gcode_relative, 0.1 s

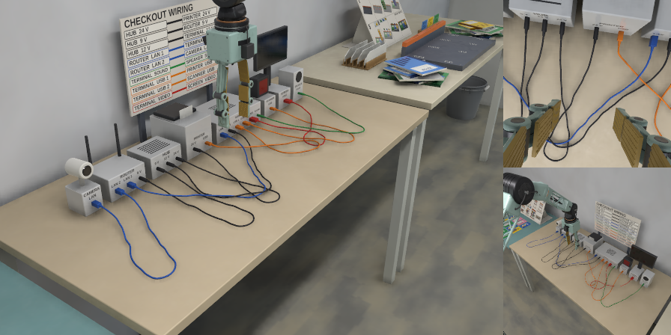R 886 180 984, 0 -1 -100, 2 -100 1, 80. Base. Camera -14 1279 1567, 54 -70 -47, -80 -60 -1

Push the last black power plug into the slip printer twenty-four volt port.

M2
